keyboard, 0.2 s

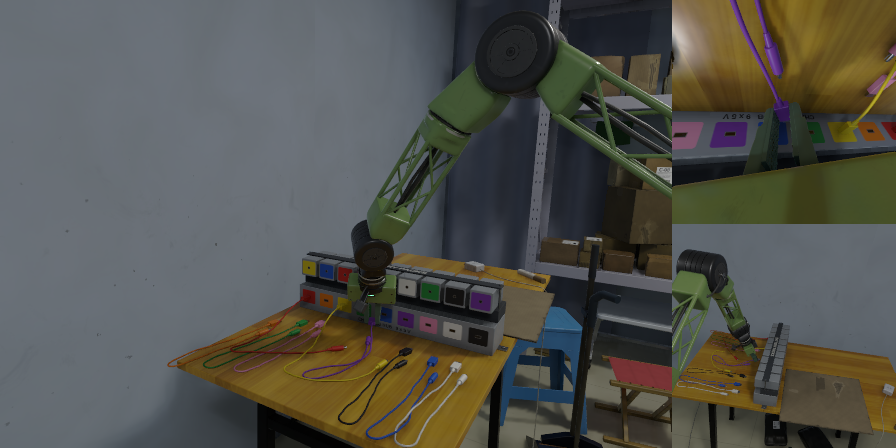R 97 438 1045, 6 91 41, -99 0 15, 16. Base. Camera 472, 0 18 98, 100 -1 0

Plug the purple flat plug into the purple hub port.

> d19 r2 s10 e8 x7
